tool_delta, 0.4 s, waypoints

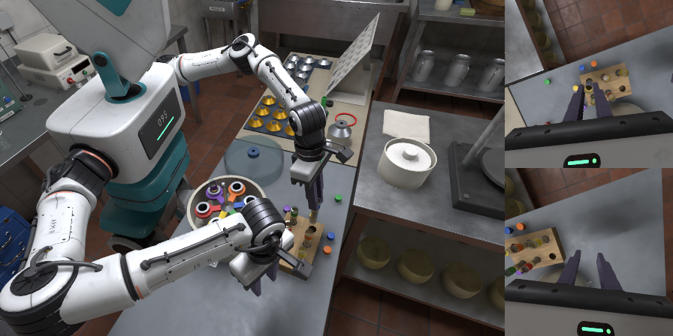R -1 651 245, 0 100 0, -73 0 -68, 37. L 143 617 441, 17 98 -11, -55 0 -84, 20. Base. Camera 1654, -3 73 68, 100 4 0

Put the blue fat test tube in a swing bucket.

R499493499500500499500 L467518421502500488496 B500500500
